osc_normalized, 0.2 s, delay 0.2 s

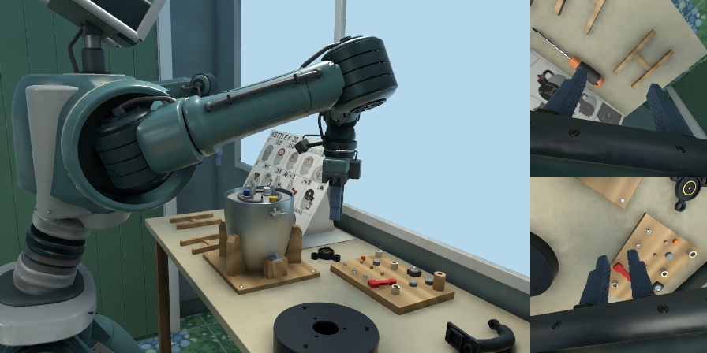R 475 -111 940, 0 0 -100, 71 70 0, 22. L 346 333 987, 0 0 -100, -50 87 0, 72. Base. Camera -63 -829 1207, 45 87 -21, 89 -46 1

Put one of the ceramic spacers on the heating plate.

[0.126, -0.236, -0.175, 0.000, 0.000, 0.000, 0.59, 0.000, 0.000, 0.000, 0.000, 0.000, 0.000, -0.31, 0.000, 0.000, 0.000]
